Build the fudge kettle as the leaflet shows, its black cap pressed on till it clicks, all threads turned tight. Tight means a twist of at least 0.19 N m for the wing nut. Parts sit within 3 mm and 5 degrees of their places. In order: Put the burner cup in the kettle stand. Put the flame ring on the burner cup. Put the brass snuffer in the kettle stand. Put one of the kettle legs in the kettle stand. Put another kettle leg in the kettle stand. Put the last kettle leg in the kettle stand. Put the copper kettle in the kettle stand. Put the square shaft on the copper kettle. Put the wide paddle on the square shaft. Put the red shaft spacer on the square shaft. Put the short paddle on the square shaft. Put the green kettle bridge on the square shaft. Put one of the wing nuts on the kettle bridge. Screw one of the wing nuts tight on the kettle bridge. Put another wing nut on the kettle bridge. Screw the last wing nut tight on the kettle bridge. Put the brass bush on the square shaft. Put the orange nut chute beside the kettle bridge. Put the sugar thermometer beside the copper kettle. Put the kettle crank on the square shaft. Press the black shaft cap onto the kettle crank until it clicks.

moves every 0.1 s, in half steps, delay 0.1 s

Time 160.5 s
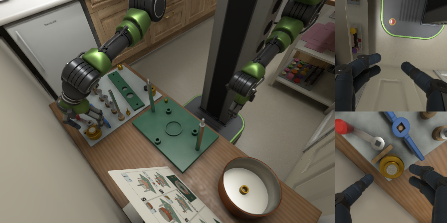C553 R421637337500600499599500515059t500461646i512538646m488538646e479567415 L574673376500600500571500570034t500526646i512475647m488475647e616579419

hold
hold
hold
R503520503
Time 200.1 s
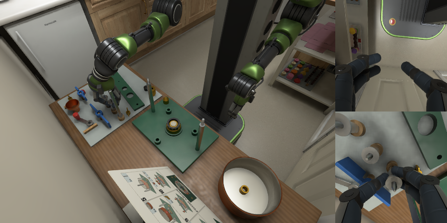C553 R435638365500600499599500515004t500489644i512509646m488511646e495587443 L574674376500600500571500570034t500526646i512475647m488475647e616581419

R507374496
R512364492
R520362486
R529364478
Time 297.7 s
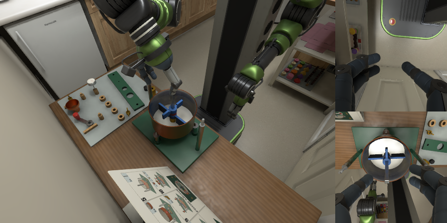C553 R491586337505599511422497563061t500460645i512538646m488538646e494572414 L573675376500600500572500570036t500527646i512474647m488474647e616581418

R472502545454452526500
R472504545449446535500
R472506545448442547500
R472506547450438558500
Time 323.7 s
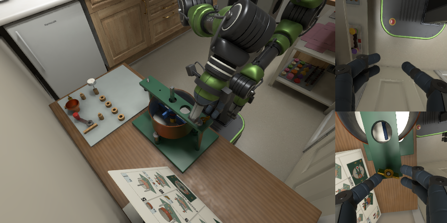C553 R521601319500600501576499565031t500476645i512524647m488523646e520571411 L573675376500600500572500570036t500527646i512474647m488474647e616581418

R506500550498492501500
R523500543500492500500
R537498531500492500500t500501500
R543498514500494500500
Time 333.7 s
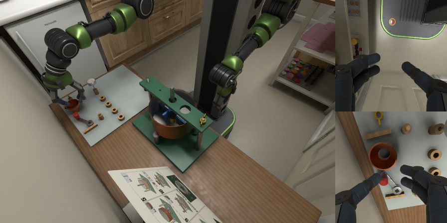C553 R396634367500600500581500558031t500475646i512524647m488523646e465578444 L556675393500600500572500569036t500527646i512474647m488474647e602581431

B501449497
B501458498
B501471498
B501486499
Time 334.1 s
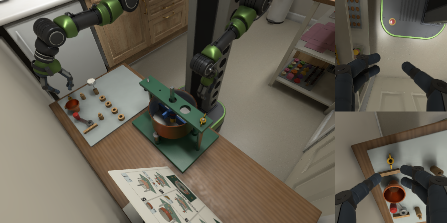C553 R381634383500600500582500557031t500475646i512524647m488523646e450578460 L540674408500600500573500568036t500527646i512474647m488474647e586581447

hold
hold
hold
hold
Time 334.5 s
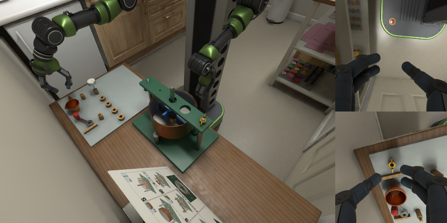C553 R380633384500600500582500557031t500475646i512524647m488523646e447578463 L540675408500600500573500568036t500527646i512474647m488474647e583581450

hold
hold
hold
hold
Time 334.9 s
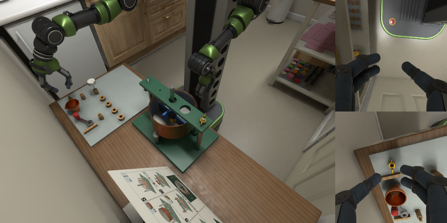C553 R379634385500600500582500557031t500475646i512524647m488523646e447578463 L539675408500600500573500568036t500527646i512474647m488474647e583581449

hold
R506512495
R508528491500498500500
R506538492
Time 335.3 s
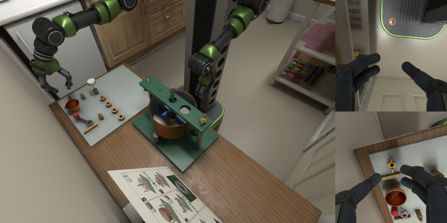C553 R380635384500600500582500557031t500475646i512524647m488523646e447578463 L539675408500600500573500568036t500527646i512474647m488474647e583581449

R505538496
R503526500
R501512502
hold
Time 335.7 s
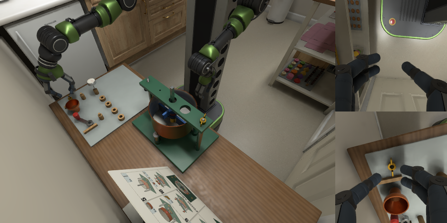C553 R381641383500600500581500558031t500475646i512524647m488523646e447577462 L539675408500600500573500568036t500527646i512474647m488474647e583581449

hold
hold
R498520504498498501500
R495540507498496501500
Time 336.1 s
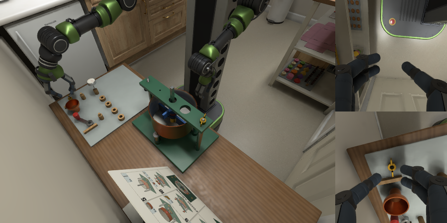C553 R380641383500600500581500558031t500475646i512524647m488523646e447577462 L539675408500600500573500568036t500527646i512474647m488474647e583581449

R495552507
R498544504
R500528503
hold
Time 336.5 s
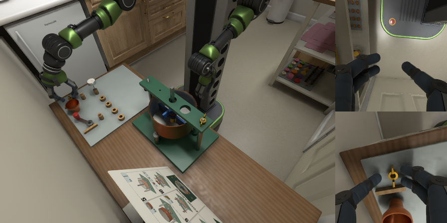C553 R380649384500600500580500559031t500475646i512524647m488523646e446577461 L539675408500600500573500568036t500527646i512474647m488474647e583581449

hold
hold
Rt500504500i500495500m500496500
Rt500512500i500487500m500488500
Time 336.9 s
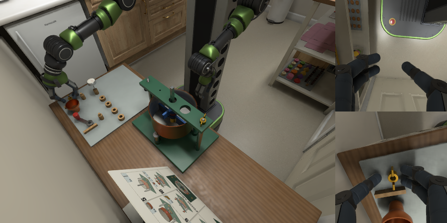C553 R380650384500600500580500559031t500475646i512523647m488523646e446577461 L539675408500600500573500568036t500527646i512474647m488474647e583581449

Rt500512500i500488500
Rt500503499i500497499m500498499
Rt500508497i500493498m500494498
Rt500510496i500492497m500492497
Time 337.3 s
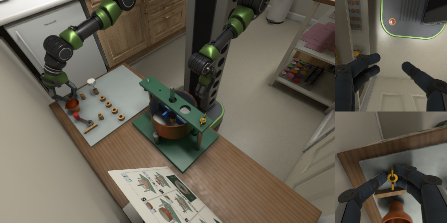C553 R380650384500600500580500559013t500484645i512514646m488515646e446577461 L539675408500600500573500568036t500527646i512474647m488474647e583581449

R503494500t500507498i500495499m500494499
R507474499m500494498
R516450497t500506498i500495498m500493498
R543428491500502500500t500508497i500494497m500491497
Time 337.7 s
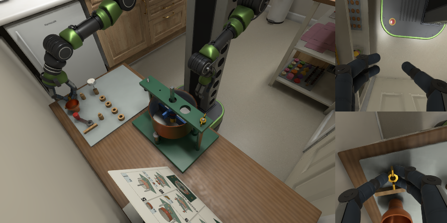C553 R380648383500600500580500559009t500487644i512512646m488514646e446577461 L539675408500600500573500568036t500527646i512474647m488474647e583581449

R573418486m500492497
R599416482500504500500t500509497i500493498m500491497
R611418477500504500500t500510496i500493498m500490497
R613420478t500512495i500492497m500489496
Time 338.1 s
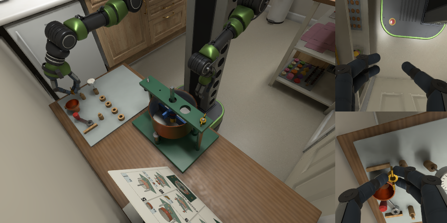C553 R392635381499600499581501558008t500487644i512511646m488514646e452580464 L539675408500600500573500568036t500527646i512474647m488474647e583581449

R615424476502504499500i500491496m500488495
R615424476t500513495
R618426476t500512495m500488495
R619428478
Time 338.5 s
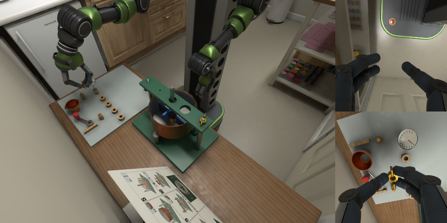C553 R412621376499600500582501557007t500488644i512510646m488513646e460582464 L539675408500600500573500568036t500527646i512474647m488474647e583581449

R621432477
R622436475
R624438474
R625442476500502500500t500510496i500493497m500490496
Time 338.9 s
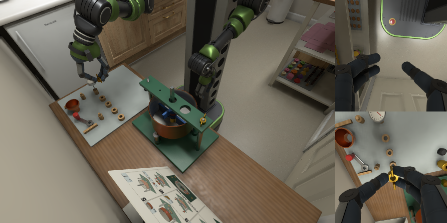C553 R432610372499600500582501557007t500488644i512510646m488513646e466582462 L539675408500600500573500568036t500527646i512474647m488474647e583581449

R625446476t500508497i500494498
R628450473m500491497
R629452474
R631454473i500494498
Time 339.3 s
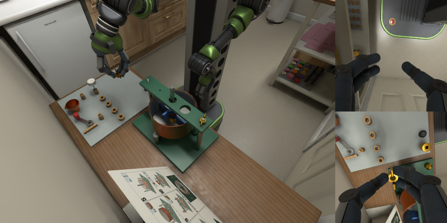C553 R454601367499600500583501556007t500488644i512511646m488513646e473580457 L539675408500600500573500568036t500527646i512474647m488474647e583581449

R626460477
R605484480
R577508488
R540516494
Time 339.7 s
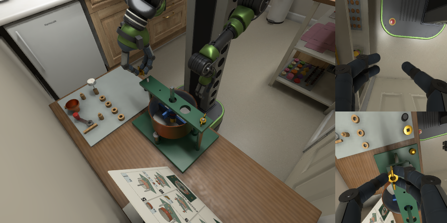C553 R474596362499600500583501556007t500488644i512511646m488513646e481576451 L540675408500600500573500568036t500527646i512474647m488474647e583581449

R518510500500502497500
hold
hold
hold
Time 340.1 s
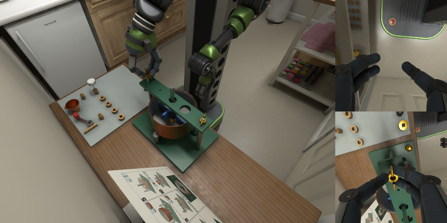C553 R478598362500600500583500555007t500488644i512511646m488513646e483576450 L539675408500600500573500568036t500527646i512474647m488474647e583581449

R495502504498504494500
R491506508496508490500
R491512508
R495514507500504494500
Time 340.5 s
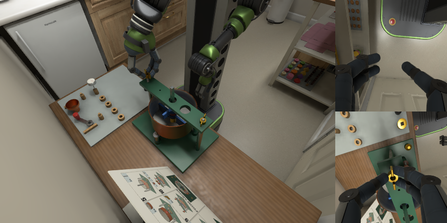C553 R477599362503600499585498553007t500488644i512511646m488513646e482576451 L540675408500600500573500568036t500527646i512474647m488474647e583581449

R498516504
R500516503
R500518503
R500516503t500508497m500490496
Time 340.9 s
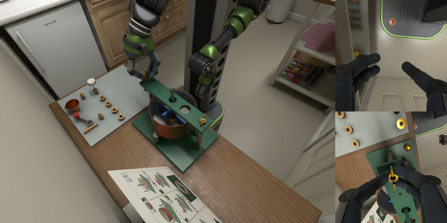C553 R477602362505600500585496552007t500488644i512511646m488513646e482577451 L540675408500600500573500568036t500527646i512474647m488474647e583581449

R500510503
hold
Rt500509496i500493497m500489495
Rt500510496i500492497m500488495
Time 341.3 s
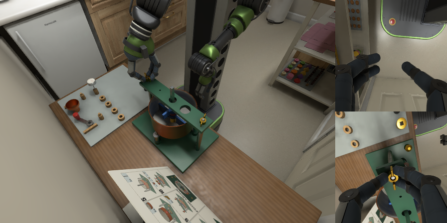C553 R477603362505600499585496552007t500488644i512511646m488513646e482577452 L540675408500600500573500568036t500527646i512474647m488474647e583581449

Rt500512495i500491496
Rm500488495
Rt500506498i500495499m500494498
Rt500499500i500500501m500499500
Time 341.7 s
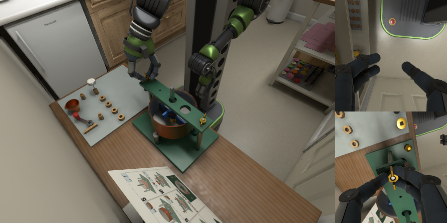C553 R477603362505600499585496552006t500488644i512510646m488513646e482577452 L540675408500600500573500568036t500527646i512474647m488474647e583581449

Rt500498500i500502500m500501500
Rt500497500i500503500m500502500
Rt500497500i500504500m500504500
Rt500492500i500510500m500508500
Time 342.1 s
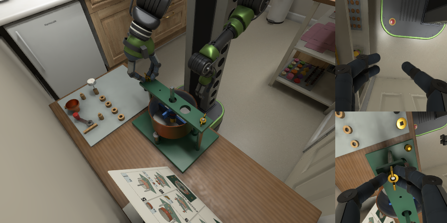C553 R477603362505600500585496552012t500485645i512513646m488515646e482577452 L540675408500600500573500568036t500527646i512474647m488474647e583581449

Rt500492501i500512500m500510500
Rt500493501m500506500
Ri500504500
Rt500498500
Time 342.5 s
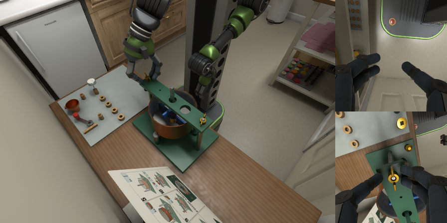C553 R477604362505600500585496552030t500477645i512524646m488523646e482577452 L540675408500600500573500568036t500527646i512474647m488474647e583581449

R500486503
R500464503
R517454520500500503500
R551468551501500510500
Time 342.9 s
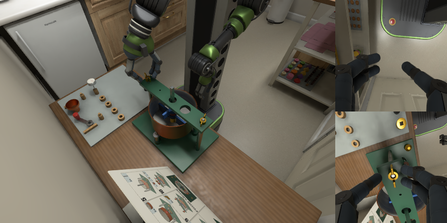C553 R477600362505600499585496552031t500476645i512524646m488523646e482577452 L540675408500600500573500568036t500527646i512474647m488474647e583581449

R567492555502500511500
R562512528
R540518491
R519518467
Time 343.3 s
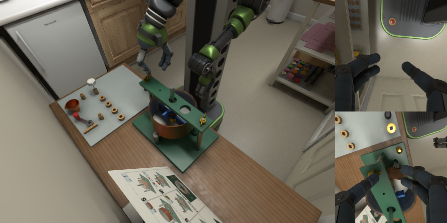C553 R486598368499600499586501552037t500470646i512524646m488524646e486579455 L540675408500600500573500568036t500527646i512474647m488474647e583581449

R500516460t500508499
R484516461502496496500t500509499
R468512472
R455504489500494497500t500503500
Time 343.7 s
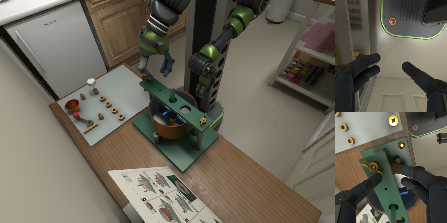C553 R486601362499600500585501552030t500477645i512524646m488524646e487576451 L540675408500600500573500568036t500527646i512474647m488474647e583581449

R454498511499492498500t500499500
R457498530500492500500t500497500
R472498543500492500500
R490498549500492500500
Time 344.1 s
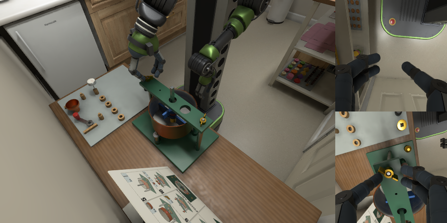C553 R478601363500600500583500556030t500476645i512524646m488524646e483577452 L539675408500600500573500568036t500527646i512474647m488474647e583581449

R510500547500492500500
R526500541500492500500
R538500528500492500500t500501500
R545500511500492500500
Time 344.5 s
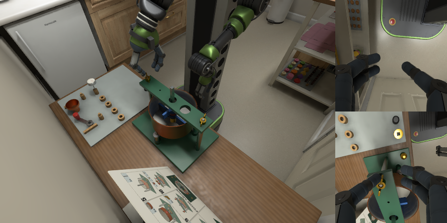C553 R480601371500600500580500560032t500474645i512524646m488524646e483581458 L540675408500600500573500568036t500527646i512474647m488474647e583581449

R543498491500492500500
R536498474500492500500t500502500
R521498463500492500500
R504500456500492500500
